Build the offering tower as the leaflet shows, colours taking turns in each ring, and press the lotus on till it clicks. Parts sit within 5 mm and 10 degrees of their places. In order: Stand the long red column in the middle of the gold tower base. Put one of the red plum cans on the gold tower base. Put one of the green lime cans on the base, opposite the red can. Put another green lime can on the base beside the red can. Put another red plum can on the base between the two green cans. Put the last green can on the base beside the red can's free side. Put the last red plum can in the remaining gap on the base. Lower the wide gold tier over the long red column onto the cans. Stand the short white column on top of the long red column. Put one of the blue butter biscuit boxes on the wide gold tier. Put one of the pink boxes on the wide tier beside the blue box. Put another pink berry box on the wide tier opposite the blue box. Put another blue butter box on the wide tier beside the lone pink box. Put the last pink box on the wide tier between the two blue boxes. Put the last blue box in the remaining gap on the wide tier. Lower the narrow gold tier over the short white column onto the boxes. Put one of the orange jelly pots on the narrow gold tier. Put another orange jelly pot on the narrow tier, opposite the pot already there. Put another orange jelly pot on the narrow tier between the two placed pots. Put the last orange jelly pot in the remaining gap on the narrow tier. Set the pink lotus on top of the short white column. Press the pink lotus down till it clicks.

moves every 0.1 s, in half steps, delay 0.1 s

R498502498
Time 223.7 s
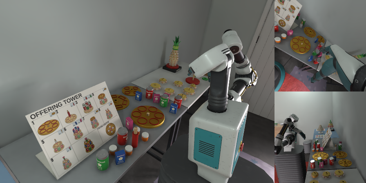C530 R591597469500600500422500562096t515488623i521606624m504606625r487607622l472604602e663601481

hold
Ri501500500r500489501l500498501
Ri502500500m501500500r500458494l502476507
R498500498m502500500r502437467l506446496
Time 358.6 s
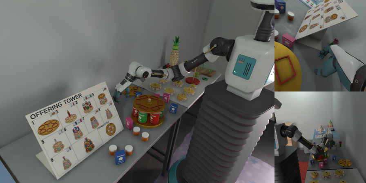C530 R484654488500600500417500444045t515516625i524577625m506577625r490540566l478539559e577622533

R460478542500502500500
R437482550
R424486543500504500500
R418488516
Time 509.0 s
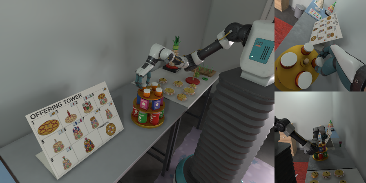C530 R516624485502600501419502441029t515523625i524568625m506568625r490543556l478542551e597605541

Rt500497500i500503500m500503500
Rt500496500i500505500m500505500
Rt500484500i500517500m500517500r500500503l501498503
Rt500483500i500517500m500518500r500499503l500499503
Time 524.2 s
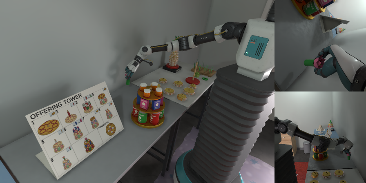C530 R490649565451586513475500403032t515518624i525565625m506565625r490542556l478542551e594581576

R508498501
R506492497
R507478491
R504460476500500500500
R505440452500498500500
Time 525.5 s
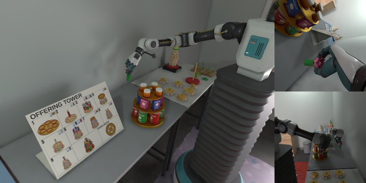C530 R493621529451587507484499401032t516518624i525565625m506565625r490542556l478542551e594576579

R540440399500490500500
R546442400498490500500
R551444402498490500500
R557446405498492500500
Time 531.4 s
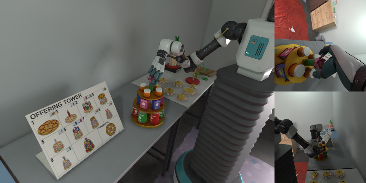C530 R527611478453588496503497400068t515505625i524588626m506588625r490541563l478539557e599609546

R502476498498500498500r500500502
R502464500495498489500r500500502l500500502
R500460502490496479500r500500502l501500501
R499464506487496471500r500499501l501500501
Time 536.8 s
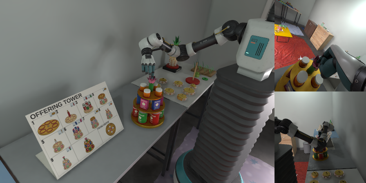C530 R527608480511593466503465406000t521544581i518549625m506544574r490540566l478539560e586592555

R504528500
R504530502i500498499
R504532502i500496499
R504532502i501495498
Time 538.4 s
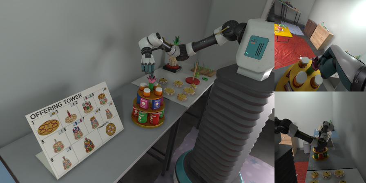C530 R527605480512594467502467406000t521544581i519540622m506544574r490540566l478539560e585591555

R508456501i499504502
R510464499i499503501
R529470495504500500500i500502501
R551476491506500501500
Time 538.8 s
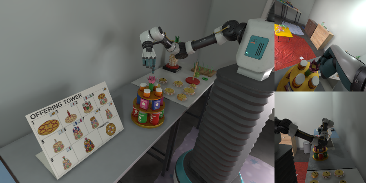C530 R528597480512594469502468405000t521544581i518545623m506544574r490540566l478539560e584588557

R580480483510500503500i500502501
R596484481512502505500i499502501
R609488478514502505500
R611492478514502503500
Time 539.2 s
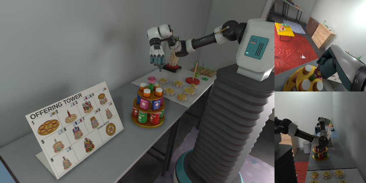C530 R542593478509596475502475403000t521544581i517547624m506544574r490540566l478539560e587585565

R609494478512500503500
R603496478512500503500
R582496482510500503500
R560498486
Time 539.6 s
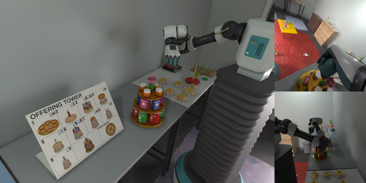C530 R561592475506598483502483402000t521544581i517548625m506544574r490540566l478539560e590586568

R531500491504500500500
hold
hold
hold
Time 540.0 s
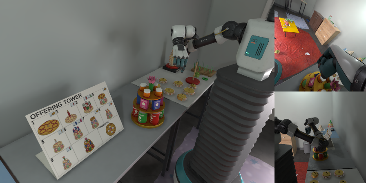C530 R566592474506599485502485401000t521544581i517548625m506544574r490540566l478539560e591588567

R504502496
hold
Rt500501505i499506502m500500503
Rt498495524i499523504m499502517r500498509l500499503
Rt496473541i500542503m498521540r499507535l501497520
Rt495449535i504547498m498544544r498534552l498519543
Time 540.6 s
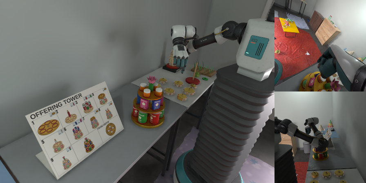C530 R566592474506599485502485401000t520542597i516563628m505544587r490538573l478538563e591588567

Rt497453517i504532496m499553530r498561542l493554541
Rt498470500i504516496m500541510r499552518l492563519
Rm500522500r500528501l498541498
Rm500509499r500514498l500518493
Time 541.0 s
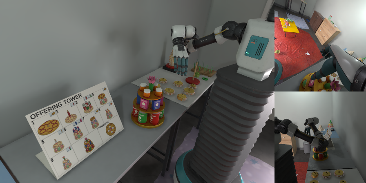C530 R566592474506599485502485401096t515491624i521603625m504601626r488597623l471594607e591588567

hold
Rt500499500
hold
hold
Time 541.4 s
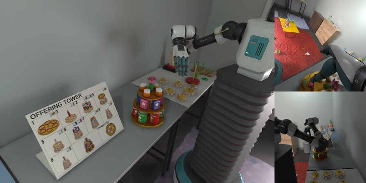C530 R566592474506599485502485401096t515488623i521603625m504607625r488607622l472603603e591588567

hold
hold
hold
hold
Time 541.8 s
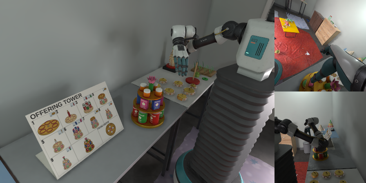C530 R566592474506599485502485401096t515488623i521603625m504607625r488607622l472603603e591588567

hold
hold
hold
hold
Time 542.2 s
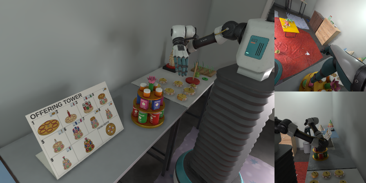C530 R566592474506599485502485401096t515488623i521603625m504607625r488607622l472603603e591588567

done
